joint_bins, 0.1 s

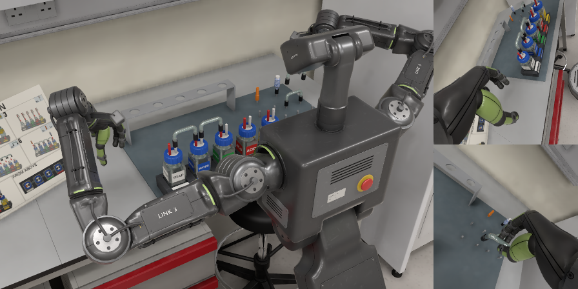R joints 115 63 -100 110 77 -73 50, 505 -279 234, 0 -1 -100, 100 0 0, 7, tips 15 34 125, 24 56 125, 6 56 125, -9 41 58, -21 41 52. L joints 151 97 -111 106 115 -98 -27, 319 427 284, -1 1 -100, -68 73 1, 60, tips 15 -9 124, 24 -85 125, 6 -85 126, -10 -40 66, -22 -40 59. Torso joints 457. Base. Camera -669 663 1038, 70 -38 -60, -49 -87 -2

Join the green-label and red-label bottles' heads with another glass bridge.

130 117 129 137 127 122 147 0 128 128 128 128 128 128 128 128 128 127 129 127 128 128 128 128 128 128 128 128 128 128 161 128 128 128 128 128 128 128 128 128 128 128 128 128 128 128 128 128 128 128
